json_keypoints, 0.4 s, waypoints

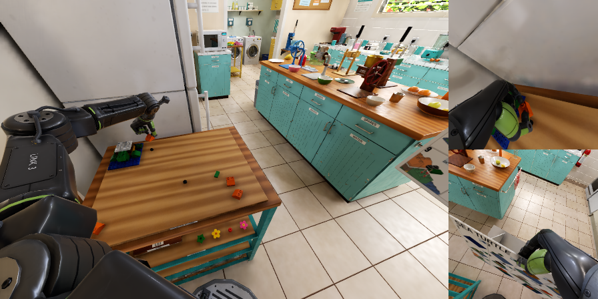R 477 -504 1289, 7 41 -91, 54 -78 -32, 0, tips 15 41 125, 19 53 126, 4 54 125, -13 52 121, -27 52 109. L 504 610 921, 2 -1 -100, -9 -100 1, 11, tips 18 -29 107, 18 -64 108, 7 -45 63, -10 -42 56, -22 -42 51. Base. Head 24 41. Camera 100 33 1359, 69 30 -66, 40 -92 0
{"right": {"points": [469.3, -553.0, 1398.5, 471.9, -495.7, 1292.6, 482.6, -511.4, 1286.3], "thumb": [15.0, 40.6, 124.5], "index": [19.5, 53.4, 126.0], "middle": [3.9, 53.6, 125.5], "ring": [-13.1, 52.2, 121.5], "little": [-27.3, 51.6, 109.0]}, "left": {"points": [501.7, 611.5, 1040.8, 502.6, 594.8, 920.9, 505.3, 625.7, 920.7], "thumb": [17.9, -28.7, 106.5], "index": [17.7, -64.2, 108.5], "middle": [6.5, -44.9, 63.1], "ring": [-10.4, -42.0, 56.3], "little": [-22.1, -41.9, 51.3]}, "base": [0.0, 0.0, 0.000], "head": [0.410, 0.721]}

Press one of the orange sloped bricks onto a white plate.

{"right": {"points": [469.4, -552.4, 1399.3, 471.8, -495.1, 1293.4, 482.8, -511.1, 1287.0], "thumb": [20.7, 60.6, 116.5], "index": [19.5, 38.8, 119.8], "middle": [4.1, 51.0, 124.7], "ring": [-12.8, 50.5, 120.7]}, "left": {"points": [449.1, 644.9, 1059.4, 455.4, 635.5, 939.6, 448.2, 654.2, 939.4], "thumb": [18.1, -33.1, 104.4], "index": [18.6, -58.7, 105.8], "middle": [6.5, -45.0, 63.0], "ring": [-10.6, -42.2, 56.2], "little": [-21.5, -41.4, 51.4]}, "base": [0.0, -0.1, 0.000]}
